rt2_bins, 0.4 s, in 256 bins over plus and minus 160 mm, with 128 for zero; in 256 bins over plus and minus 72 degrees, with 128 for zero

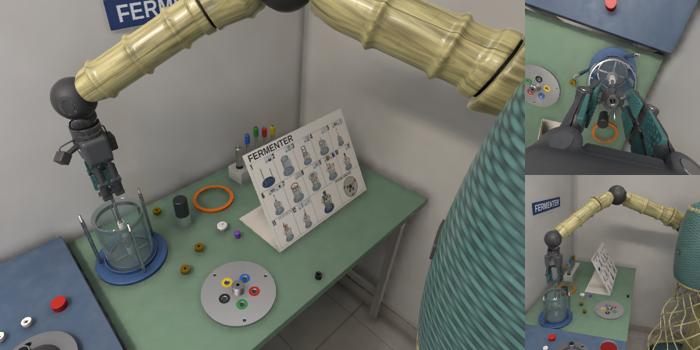R 908 65 262, 0 -2 -100, 96 -26 1, 44. Base. Camera 208 408 784, 46 -66 -59, -83 -56 -2

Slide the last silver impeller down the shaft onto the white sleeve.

0 128 128 160 128 128 128 176 128 128 128
